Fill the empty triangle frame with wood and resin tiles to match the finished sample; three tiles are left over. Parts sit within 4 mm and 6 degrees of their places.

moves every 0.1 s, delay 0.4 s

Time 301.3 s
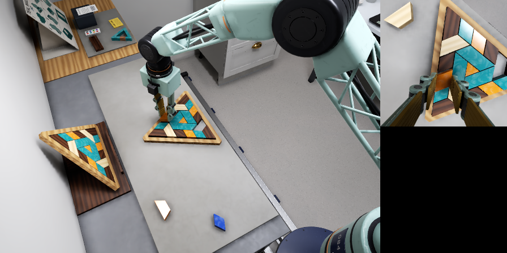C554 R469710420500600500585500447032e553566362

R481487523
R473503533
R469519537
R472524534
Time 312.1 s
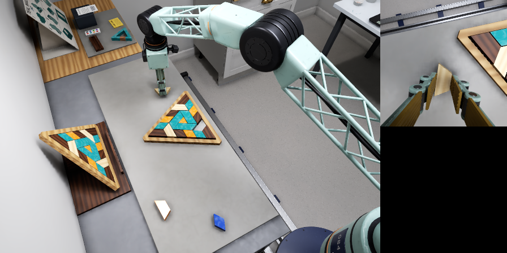C554 R462718464500600500513500401033e546600389

R500494500
R501487499500499500500
R506480492500493500500
R513477484500487500500
R522478473500485500500
R529483465500485499500
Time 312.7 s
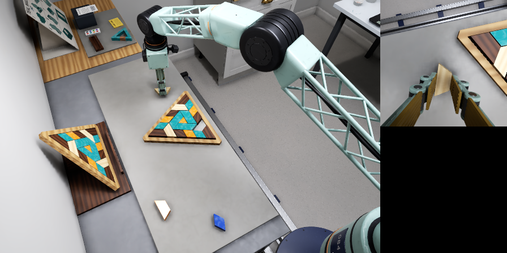C554 R462717464500600500513500401032e547599388

R532488460499485499500
R534491459498485498500
R534494460498485498500
R534497460498485498500
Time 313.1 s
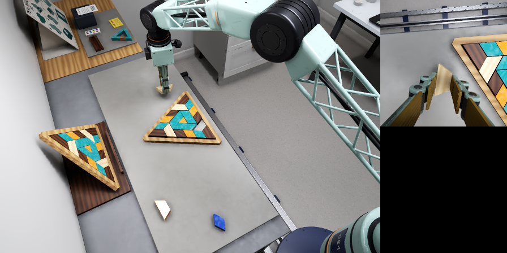C554 R469708456499600501531501405032e554579380

R534498459498485498500
R533499459498485498500
R533502460498485498500
R532504461498485498500
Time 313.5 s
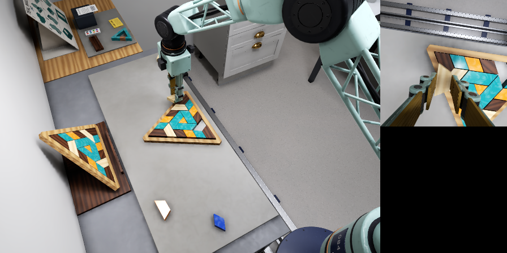C554 R481705440498600502550502413032e562564372

R527508467498485498500
R521509475498485497500
R512511486498488498500
R505509495499492498500
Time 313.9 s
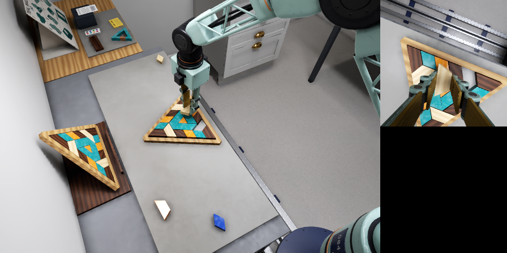C554 R496705423498600502568503427032e571550361

R501506500499496499500
hold
hold
hold
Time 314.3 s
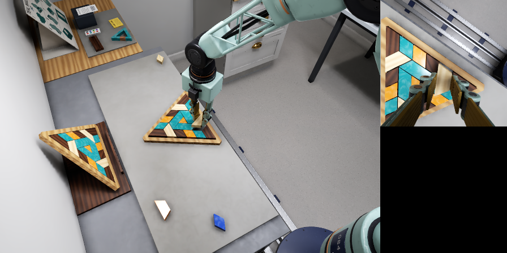C554 R505709412499600501582501443032e575545356

R500501500
R500502500
R500503499500499500500
R500504499
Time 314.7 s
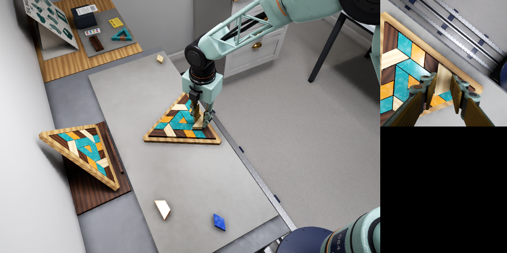C554 R506710412500600500584500446032e574546357

R500505500
R500505500
R500505500
R500505500
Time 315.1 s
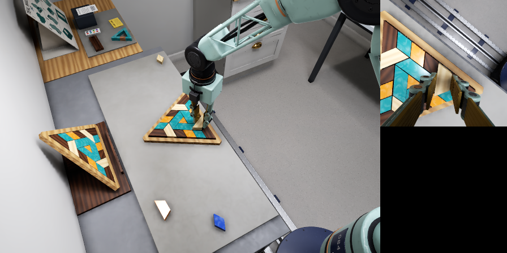C554 R506711411500600500584500447032e573547357

R500505500
R500504500
hold
hold
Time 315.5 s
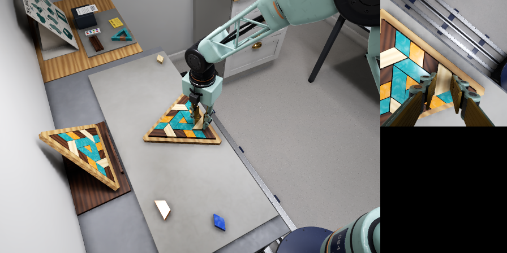C554 R506713411500600500584500446032e573547358

R500500500500500500510
R500500500500500500505
hold
hold
hold
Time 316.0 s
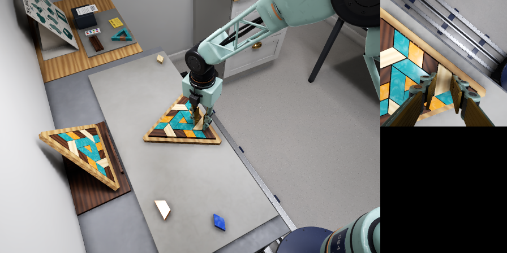C554 R506715411500600500584500446032e572548359

hold
R500499500
R500494500
R500487500500500500523
R501477499
R503470498
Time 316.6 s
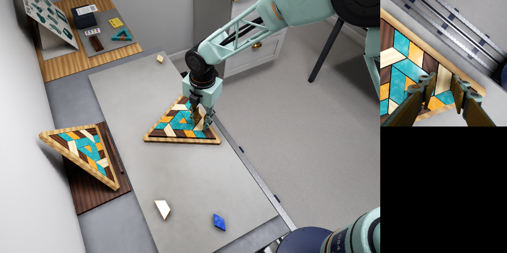C554 R506715411500600500584500446037e572548359

R505467496
R508468494
R509469493
R510469492
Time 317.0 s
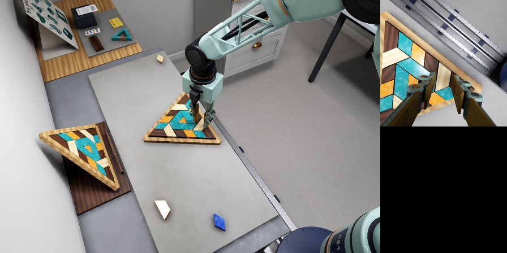C554 R506706411500600500584500446050e576544355

R510470492
R510472492
R508479494
R505488496
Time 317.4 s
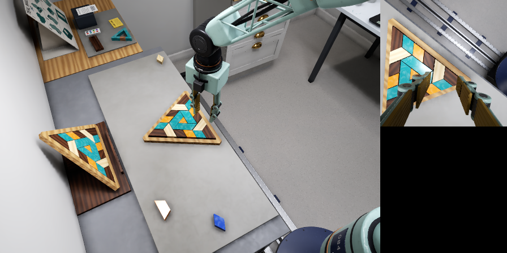C554 R509694409499600501584501446060e582538351

R502496498
hold
hold
hold
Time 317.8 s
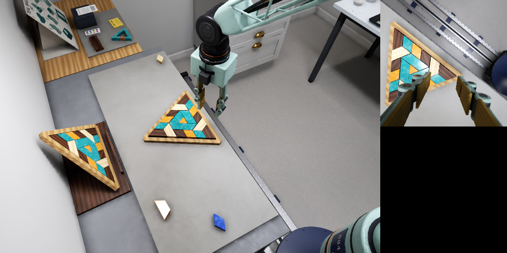C554 R513683406499600501584501446060e589532345

hold
hold
hold
hold
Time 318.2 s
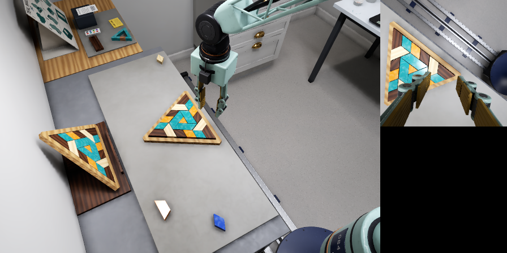C554 R513682405500600500584500446060e590531344

hold
hold
hold
hold
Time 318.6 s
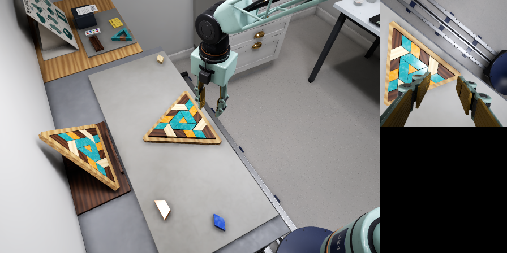C554 R513682405500600500584500446060e590532344

hold
hold
hold
hold
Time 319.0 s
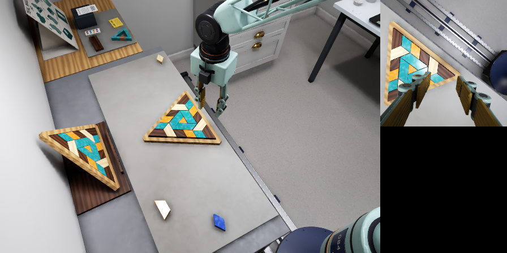C554 R513682405500600500584500446060e590532344

done
